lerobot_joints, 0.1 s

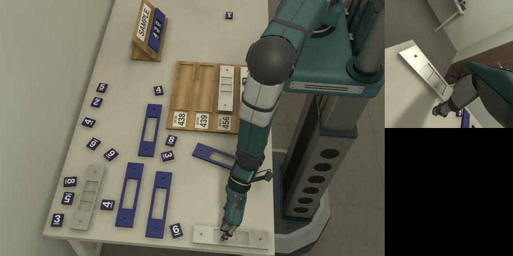R joints -67 77 109 -45 -26, 241 428 833, 28 -1 -96, 4 100 0, 54, tips 15 0 125, 15 94 126, 6 44 74. Torso joints 868. Base. Camera 294 917 1989, 5 -58 -81, -100 -10 0
{"j1.pos": -67.2, "j2.pos": 76.6, "j3.pos": 108.7, "j4.pos": -45.3, "j5.pos": -26.1, "grip.pos": 56, "thumb_x.pos": 15.3, "thumb_y.pos": -0.3, "thumb_z.pos": 124.7, "index_x.pos": 14.7, "index_y.pos": 93.9, "index_z.pos": 125.5, "middle_x.pos": 6.3, "middle_y.pos": 43.9, "middle_z.pos": 74.0, "t1.pos": 868.1, "forward.pos": 0.0, "left.pos": 0.0, "turn_left.pos": 0.0}

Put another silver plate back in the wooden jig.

{"j1.pos": -70.6, "j2.pos": 79.1, "j3.pos": 103.7, "j4.pos": -42.3, "j5.pos": -24.8, "grip.pos": 57, "thumb_x.pos": 15.4, "thumb_y.pos": -0.3, "thumb_z.pos": 124.7, "index_x.pos": 14.7, "index_y.pos": 94.4, "index_z.pos": 125.3, "middle_x.pos": 6.4, "middle_y.pos": 43.9, "middle_z.pos": 74.1, "t1.pos": 868.1, "forward.pos": 0.0, "left.pos": 0.0, "turn_left.pos": 0.0}
